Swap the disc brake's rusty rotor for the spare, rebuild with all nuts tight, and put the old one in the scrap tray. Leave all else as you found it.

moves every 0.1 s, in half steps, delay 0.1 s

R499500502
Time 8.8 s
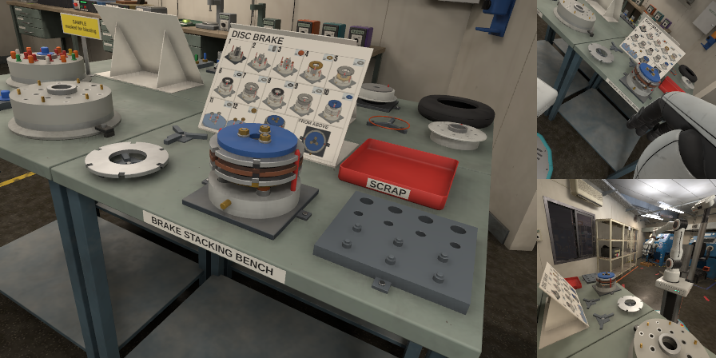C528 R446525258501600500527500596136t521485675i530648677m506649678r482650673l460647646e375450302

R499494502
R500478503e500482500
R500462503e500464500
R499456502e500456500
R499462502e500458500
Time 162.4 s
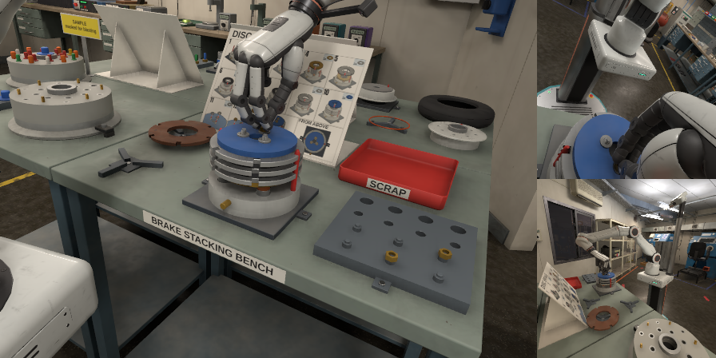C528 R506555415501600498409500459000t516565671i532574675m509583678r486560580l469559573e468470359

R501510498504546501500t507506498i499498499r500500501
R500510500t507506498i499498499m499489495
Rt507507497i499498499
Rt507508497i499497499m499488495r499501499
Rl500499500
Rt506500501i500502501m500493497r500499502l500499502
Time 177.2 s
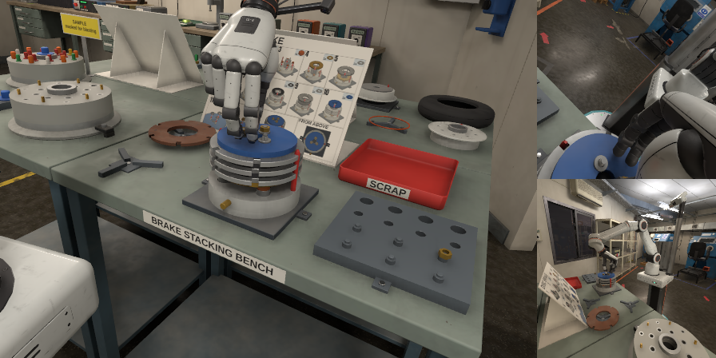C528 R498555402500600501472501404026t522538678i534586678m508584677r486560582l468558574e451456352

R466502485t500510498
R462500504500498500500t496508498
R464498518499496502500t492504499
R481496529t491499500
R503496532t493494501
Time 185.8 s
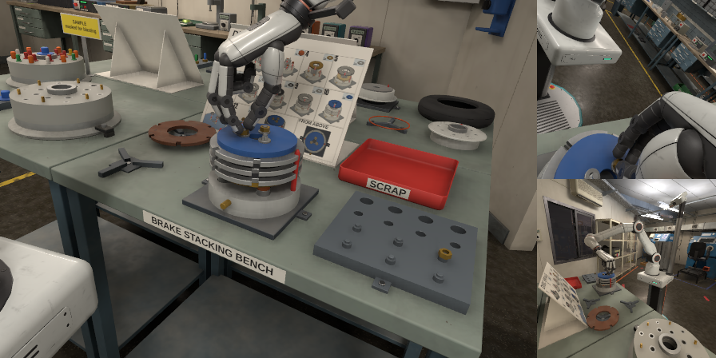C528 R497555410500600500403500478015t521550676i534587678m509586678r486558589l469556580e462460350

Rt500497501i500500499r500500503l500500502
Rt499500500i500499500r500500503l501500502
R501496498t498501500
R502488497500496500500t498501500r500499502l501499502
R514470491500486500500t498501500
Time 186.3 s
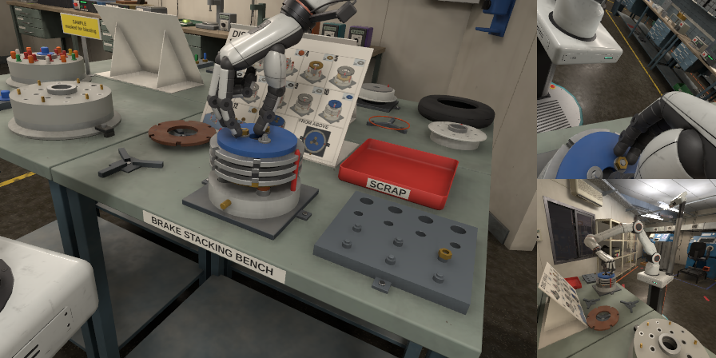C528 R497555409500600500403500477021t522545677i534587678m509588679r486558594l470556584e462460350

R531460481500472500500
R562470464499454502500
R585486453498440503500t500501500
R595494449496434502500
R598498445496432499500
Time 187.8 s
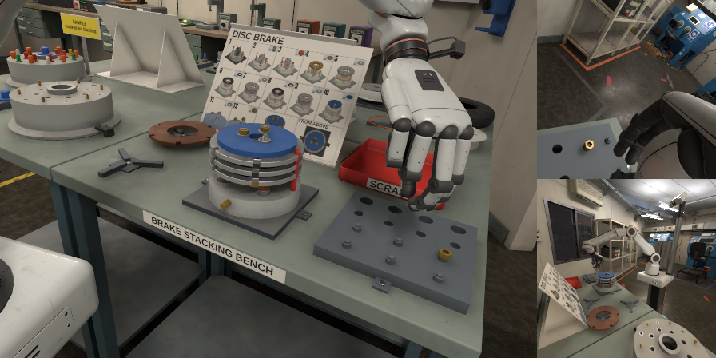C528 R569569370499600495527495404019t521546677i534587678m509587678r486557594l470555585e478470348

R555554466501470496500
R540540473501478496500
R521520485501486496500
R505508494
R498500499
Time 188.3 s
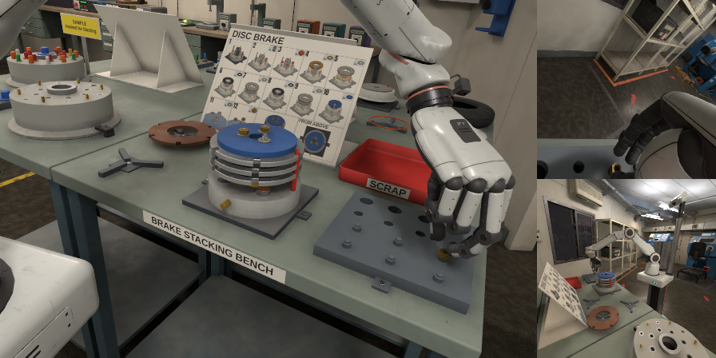C528 R579579364501600495544495410019t521546677i534587678m509587678r486557594l470555585e481471345

hold
hold
R498504499
R497512500
R497518500
R497518498
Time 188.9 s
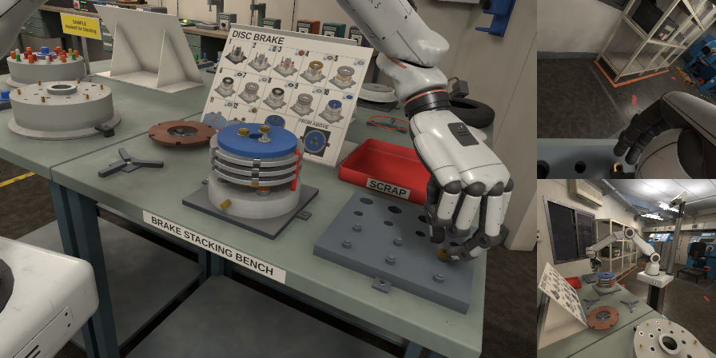C528 R579581365502600495543494410019t521546677i534587678m509587678r486557594l470555585e482472346

R497514498
R497510498
R498506499
hold
Rt501499500
R497504498
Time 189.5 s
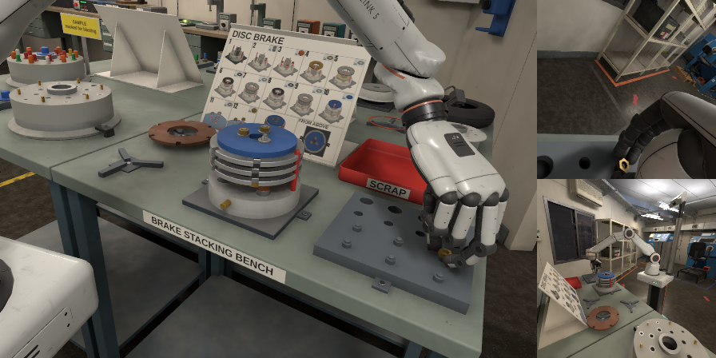C528 R579584365502600495543495410019t520547677i534587678m509587678r486557594l470555585e482473346

Rt501501500i500498500m500498500
Rt501505500i500494500m500494500
hold
Rt501506500i500495500m500495500
Rt501503499i500499499m500498498r500500499
Rt501506498i499498499m500497498r500501497l500501498
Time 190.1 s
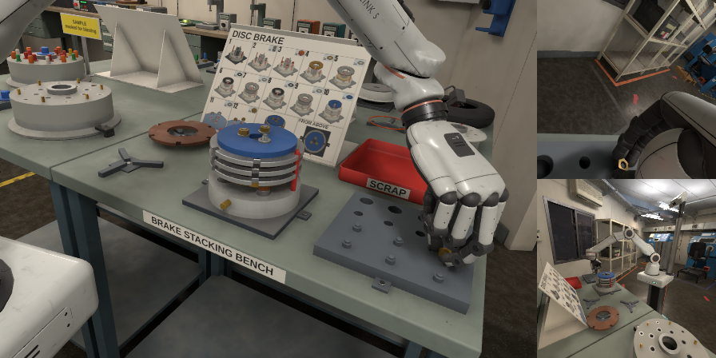C528 R579584365502600495543495410011t521549677i534581678m509583679r486557594l470555585e482473346

Rt501510496i499497498m500495497r500500496l501500496
Rt501509497r500500496l501501496
R498502499t501509498i500496499m499494498r500500496l501501496
R498498499r500500496l501501496
R498494499r500501496
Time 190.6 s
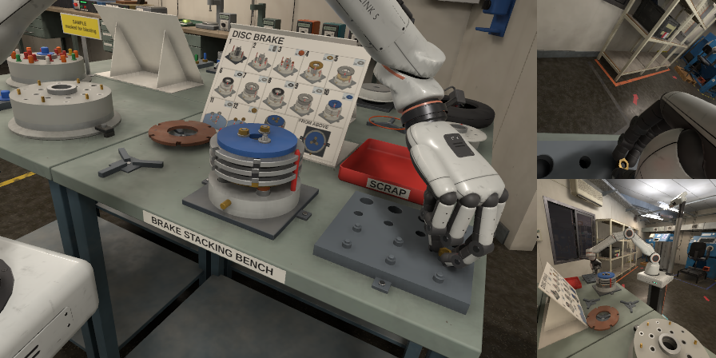C528 R579584365502600495543495410008t521551676i534579677m509583678r486557588l470557579e482473346

R497484498r500501496l500501497
R496472499t500506498i499499499m500495498r500501496l500501497
R489454504498494499500m500496498r500501496l500501497
R478436509500484500500l500501497
R464414515500474500500r499502498
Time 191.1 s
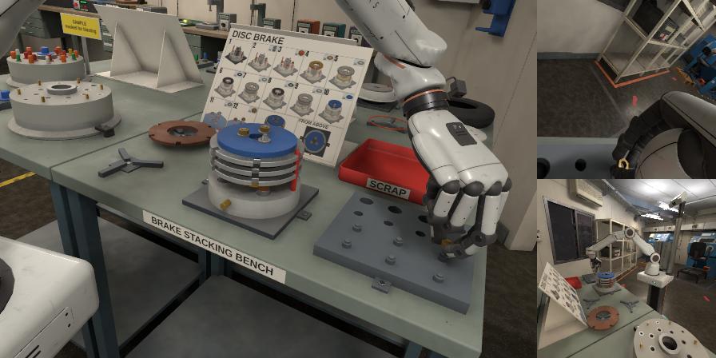C528 R578577366503600495547494412009t521551676i533580677m508582678r486558582l470558574e477467344

R453398520500466500500t500508498i500497500m500495498r499502498l500501499
R444392528500458500500l500501499
R437400531500454500500i499496499r500502498
R419422539500446500500
R404452546502438501500i499497499
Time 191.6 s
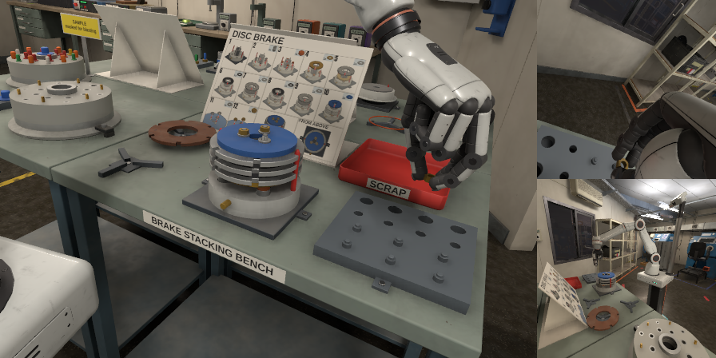C528 R563550373506600496576493436008t521551676i533579678m509582678r486561580l469560572e453448332

R394478553502434501500t500509497
R390492555500434503500
R388498557500432503500
R390498555503432502500
R390500555503432502500
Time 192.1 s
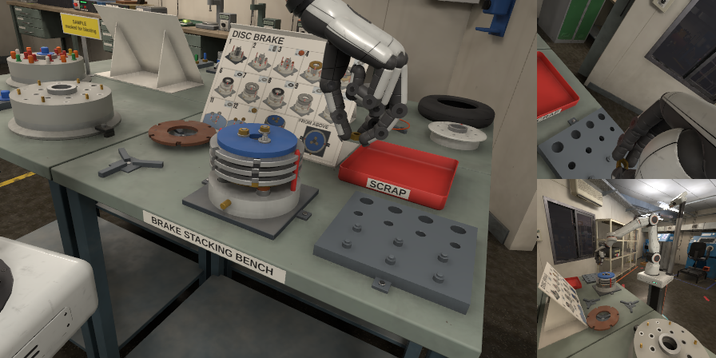C528 R534546388507600498600493494008t521551676i533579678m509583678r486561579l469560572e431440316

R392502555502434504500
R404506549502444504500
R419510542504456505500
R442512532504468505500
R465508521502480504500
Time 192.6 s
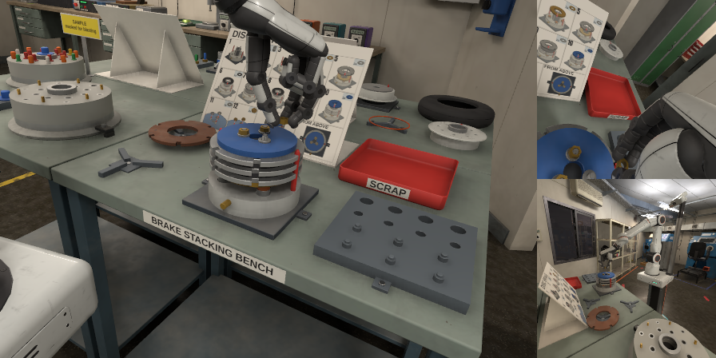C528 R508548401507600502589493545008t521551676i533579678m509583678r486561579l469560572e422440306

R482514511502490504500
R492522504t500507498
R498524499t500506498i500498499
R501518498t499505499m500496498
Rr499500500
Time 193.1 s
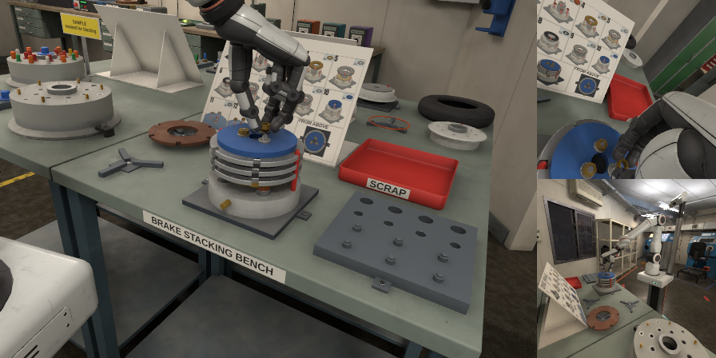C528 R505552403505600503586494551008t521551676i534579677m509583678r486561579l469560572e423440308

R500502500
Rt500506498i499499500m500496499
hold
hold
R502502501
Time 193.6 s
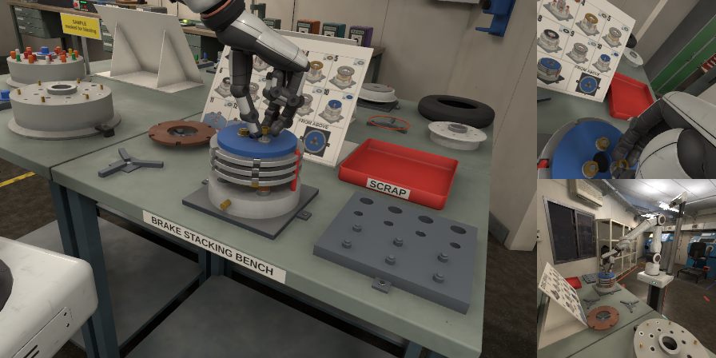C528 R505553404505600503586494551009t520551676i533579678m509583679r485561579l469560572e423440308

R502504504
R499504502
R496504499
R498502496
R502502494
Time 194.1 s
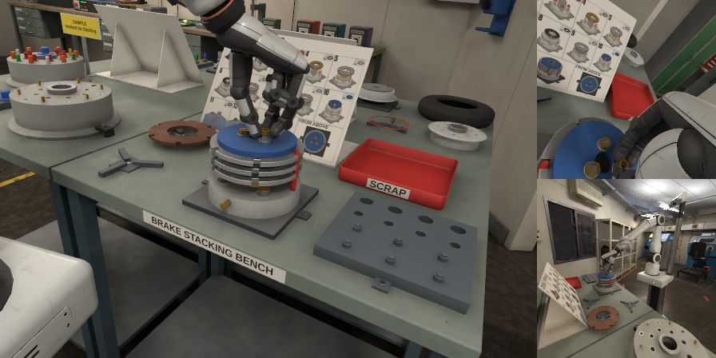C528 R504554404505600503586494551009t520551676i533579678m509583679r485561579l469560572e424440309

R505502496
R504502501
R500500503
R498500503
R497500500
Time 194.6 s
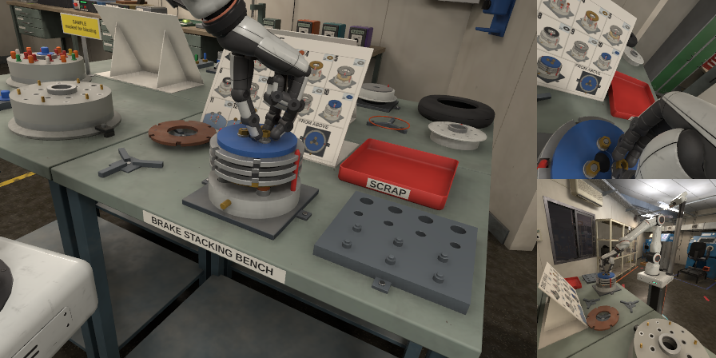C528 R505555404505600503586494551009t520550676i533579678m509583679r485561579l469560572e424440309

R497500498
R498500499t502507498i500498499m500495498
Rt502508498i500497499m500494497
R500502500500510500500
R500502500500526500500
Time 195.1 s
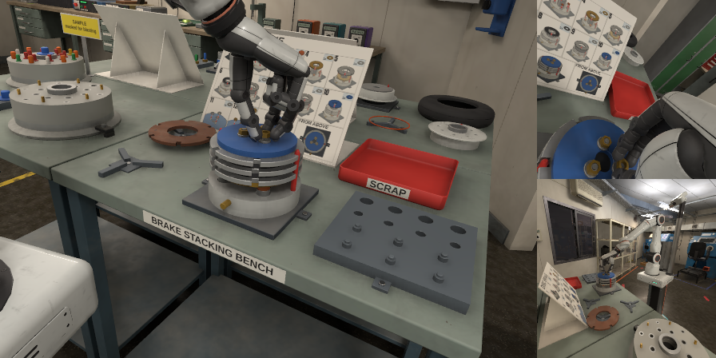C528 R505555404505600503587494550008t520551676i533579677m509583678r485561579l469560572e425440309

R499500502500548500500t501508498
R499500502498570499500
R500500503498584499500
R503500502498590499500
R502500501498576499500
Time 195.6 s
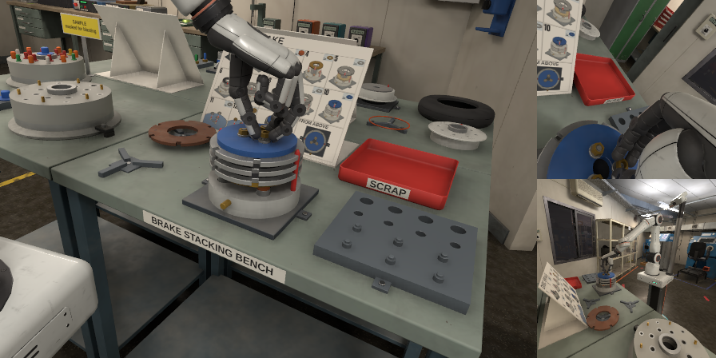C528 R505555404506600501600494493008t520551676i534579677m509583678r485561579l469560572e431441323

R500500500497540500500
R500500500
hold
hold
R509496494501500506500t501505499i500499500m500496499
